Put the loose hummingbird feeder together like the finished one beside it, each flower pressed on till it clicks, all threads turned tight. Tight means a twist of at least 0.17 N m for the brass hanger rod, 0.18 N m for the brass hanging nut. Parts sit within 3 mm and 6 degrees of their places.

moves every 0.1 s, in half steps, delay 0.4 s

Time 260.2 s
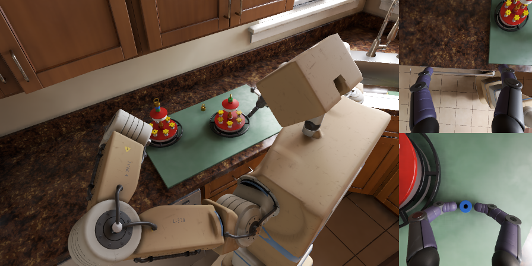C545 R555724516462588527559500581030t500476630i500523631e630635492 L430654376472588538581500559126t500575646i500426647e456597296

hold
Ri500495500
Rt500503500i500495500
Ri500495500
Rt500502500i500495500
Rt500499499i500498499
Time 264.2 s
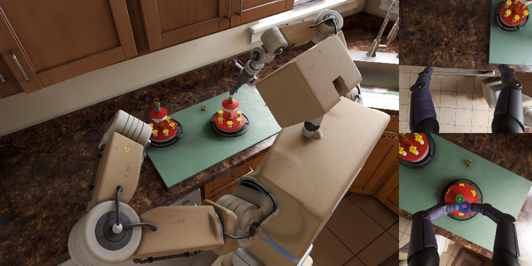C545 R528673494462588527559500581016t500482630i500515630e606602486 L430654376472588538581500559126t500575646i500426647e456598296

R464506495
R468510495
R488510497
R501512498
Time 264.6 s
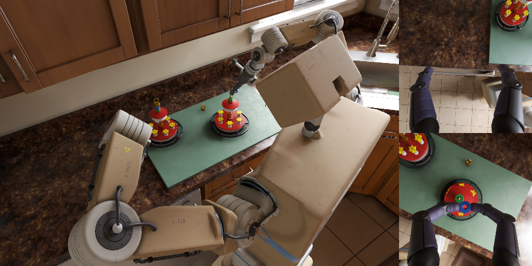C545 R528674494462588527559500581016t500482630i500515630e606602486 L430654376472588538581500559126t500575646i500426647e456598296

R505512499
hold
hold
hold
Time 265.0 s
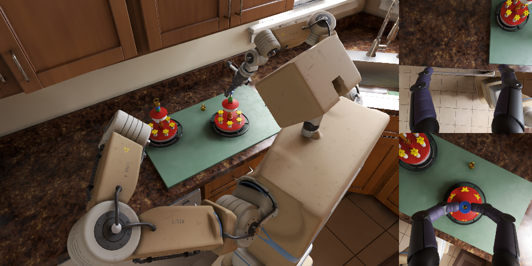C545 R523676494462589527559500581016t500482630i500515630e600603486 L430654376472588538581500559126t500575646i500426647e456598296

R503518499
R503534499
R503528499500502500500
hold
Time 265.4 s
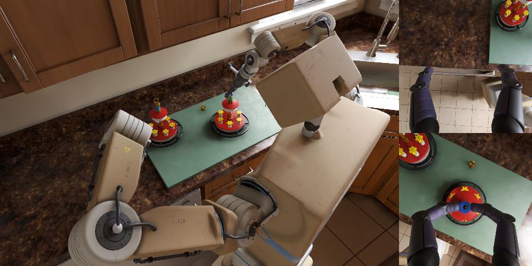C545 R523677494462588527559500581016t500482630i500515630e600603486 L430654376472588538581500559126t500575646i500426647e456598296

hold
hold
Rt500504498i500493497
R503498499t500502499i500497499
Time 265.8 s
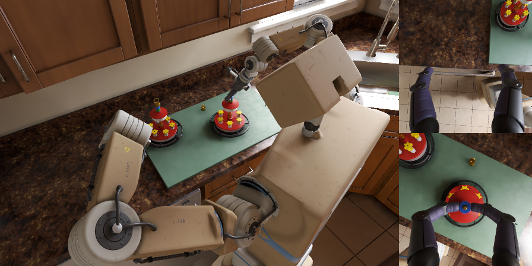C545 R523683494462588527559500581016t500482630i500515630e599606487 L430654376472588538581500559126t500575646i500426647e456598296

Rt500499500i500501500
Rt500497500i500503500
Rt500495500i500505500
Rt500494500i500507500
Rt500497500
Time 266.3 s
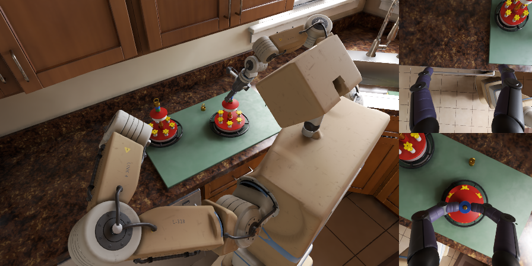C545 R523683494462588528559500581017t500482630i500515630e599606487 L430654376472588538581500559126t500575646i500426647e456598296

hold
Ri500501500
hold
hold
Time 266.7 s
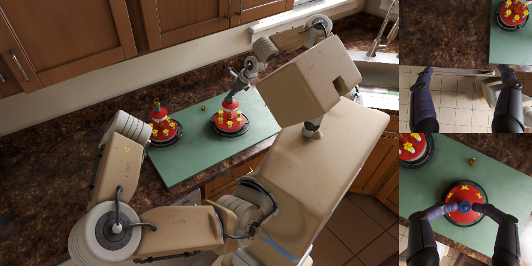C545 R523683494462588528559500581028t500476630i500521630e599606487 L430654376472588538581500559126t500575646i500426647e456598296

hold
R503478499
R503460499
R503452499
R501460498
R501476498
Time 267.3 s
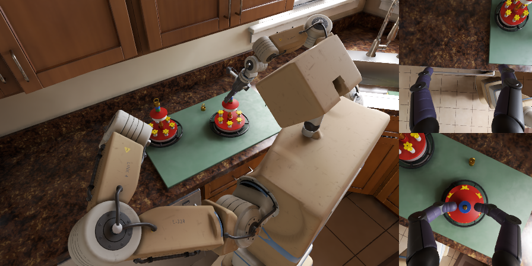C545 R523683494462588528559500581030t500476630i500523631e599606487 L430654376472588538581500559126t500575646i500426647e456598296

hold
R503496499
hold
Rt500500501
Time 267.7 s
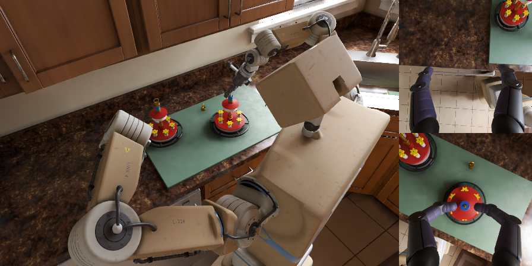C545 R523674494462588528559500581030t500476630i500523631e600602485 L430654376472588538581500559126t500575646i500426647e456598296

Rt500494506i500506506
Rt500481514i500522515
Rt500464517i500539517
Rt500461511i500544510
Rt500468502
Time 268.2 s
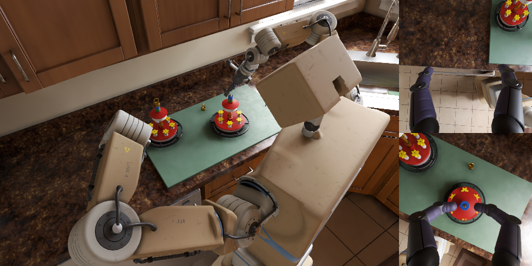C545 R523674494462588528559500581030t500476630i500523631e600602485 L430654376472588538581500559126t500575646i500426647e456598296

Rt500482498
Ri500505499
hold
Rt500505500i500494500
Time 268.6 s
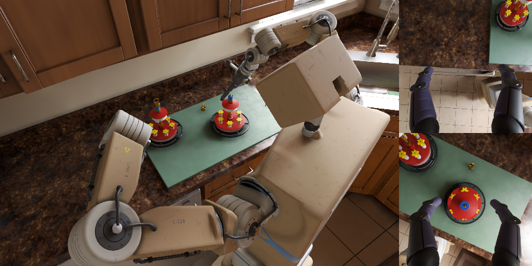C545 R523674494462588528559500581119t500434648i500569648e600602485 L430654376472588538581500559126t500575646i500426647e456598296

R499494502t500513500i500488500
R494490506t500513500
R492486509t500510499i500490499
R492488509t500507500i500490500
R488498514t500505500i500489500
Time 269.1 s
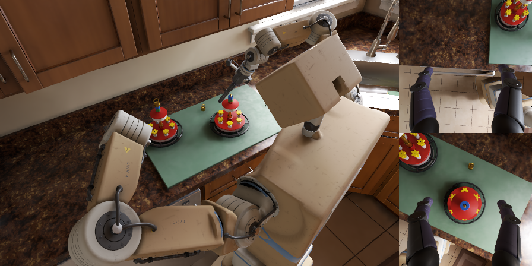C545 R523674494462588528559500581126t500428646i500571647e600602485 L430654376472588538581500559126t500575646i500426647e456598296

R483512518t500505500i500488500
R479524525t500506500i500489500
R477530528t500507500i500489500
R475532527t500508500i500488500
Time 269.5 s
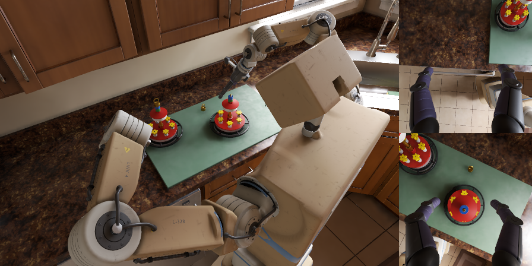C545 R520672496462589527559500581096t500443646i500555647e599601485 L430654376472588538581500559126t500575646i500426647e456598296

R475532527t500508500i500488500
R475532527t500508500i500488500
R475532527t500508500i500488500
R475532527t500507500i500495500
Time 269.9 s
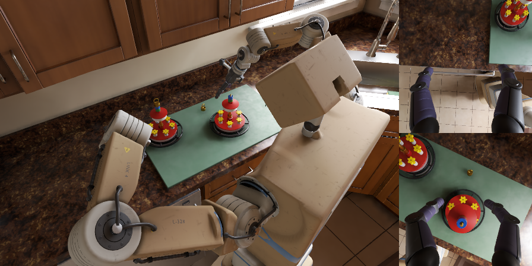C545 R515677501463589527559500581078t500449646i500544647e595604486 L430654376472588538581500559126t500575646i500426647e456598296

R475532527t500511500i500494500
R475532527t500512500
R475530527t500508500i500499500
R476530525t500502499i500492498
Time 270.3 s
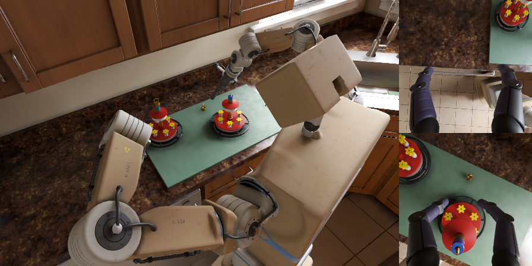C545 R509685508463589527559500581053t500460646i500529647e588610486 L430654376472588538581500559126t500575646i500426647e456598296

R476532525t500504500i500499500
R473532526t500504500i500495499
R475532527502498501500t500508499i500492498
R476530525t500501500i500502500
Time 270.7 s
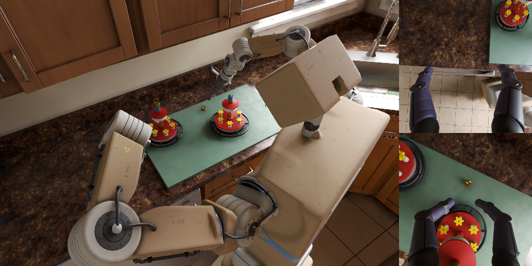C545 R503692513463589527559500581039t500471646i500526647e581615486 L430654376472588538581500559126t500575646i500426647e456598296

R476530525
R478528522
R482528519i500503501
R489522515
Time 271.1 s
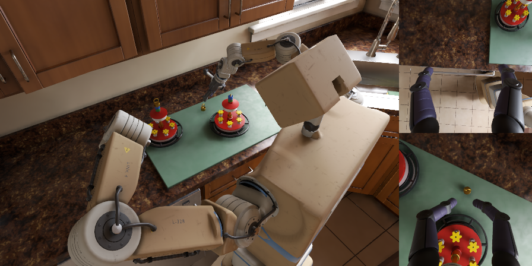C545 R497699519463589527559500581027t500476645i500520645e574621484 L430654376472588538581500559126t500575646i500426647e456598296

R495520509
R497520505
R498520503
R499510502
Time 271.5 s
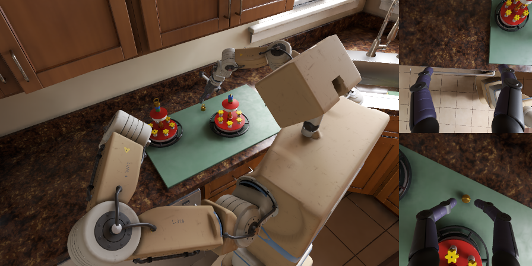C545 R493705523462589527559500581035t500474646i500526647e568627481 L430654376472588538581500559126t500575646i500426647e456598296

R503502499
hold
hold
hold
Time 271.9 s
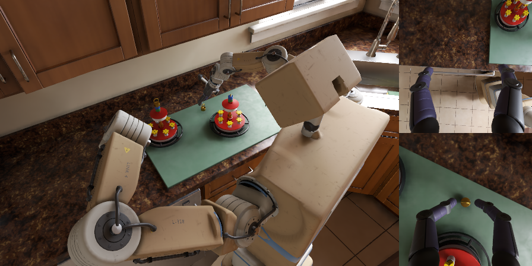C545 R491709524462588528558500581035t500474646i500526647e566630480 L430654376472588538581500559126t500575646i500426647e456598296

hold
R505498499
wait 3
R505512499
R505528499
R505536499
